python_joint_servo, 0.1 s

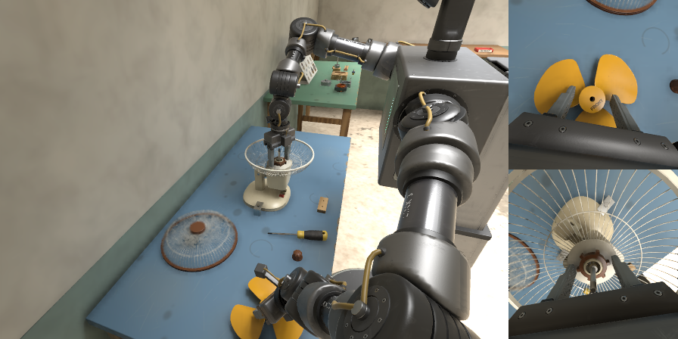R joints 105 6 -117 108 -61 7 43, 457 -64 184, 0 0 -100, -54 -84 0, 66. L joints 64 83 -124 124 -2 -26 -109, 343 409 36, 46 -24 -86, -47 -89 0, 64. Torso joints 745. Base. Camera 206 800 728, 32 -78 -55, -93 -36 -3
right.servo_j([1.841, 0.109, -2.050, 1.890, -1.065, 0.119, 0.745])
right.gripper.move(0.066)
left.servo_j([1.125, 1.447, -2.161, 2.162, -0.031, -0.449, -1.902])
left.gripper.move(0.064)
torso.move(0.745)
base.move(0.000, 0.000, 0.000)

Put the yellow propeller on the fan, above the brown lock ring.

right.servo_j([1.883, 0.105, -2.072, 1.907, -1.034, 0.144, 0.496])
left.servo_j([1.126, 1.449, -2.161, 2.164, -0.032, -0.450, -1.904])
